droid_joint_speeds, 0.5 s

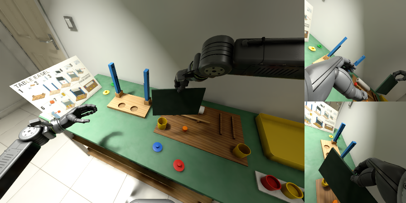R joints 123 46 -108 122 79 -65 66, 479 -118 336, 0 1 -100, 97 24 0, 1, tips 16 44 102, 18 59 105, 3 56 105, -11 53 101, -23 58 92. L joints -14 53 9 106 141 -45 3, 444 261 242, 0 -100 -1, -100 0 0, 62, tips 13 -2 104, 17 -77 105, 3 -76 106, -10 -77 102, -23 -78 90. Torso joints 713. Base. Head 0 45. Camera 130 -10 627, 71 1 -71, 0 -100 -1

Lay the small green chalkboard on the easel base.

[0.02, 0.05, 0.00, 0.05, 0.00, -0.01, 0.00, 1.00, 0.000, 0.000, 0.000, 0.000, 0.000, 0.000, 0.000, 0.000, 0.000, 0.000, 0.000, 0.000, 0.000, 0.000, 0.000, -0.04, 0.01, 0.02, 0.06, -0.01, 0.04, 0.01, 0.23, 0.000, 0.000, 0.000, 0.000, 0.000, 0.000, 0.000, 0.000, 0.000, 0.000, 0.000, 0.000, 0.000, 0.000, 0.000, 0.000, 0.072, 0.224, 0.272, 0.00, 0.00]
